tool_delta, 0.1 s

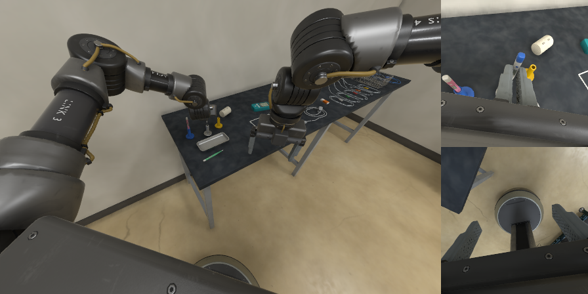R 154 343 297, 0 100 0, 97 0 -25, 110. L -74 416 640, 1 57 82, 100 -1 0, 8. Camera 580, 0 73 69, 100 0 0

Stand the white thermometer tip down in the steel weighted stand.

R500500500 L492500505500500500492
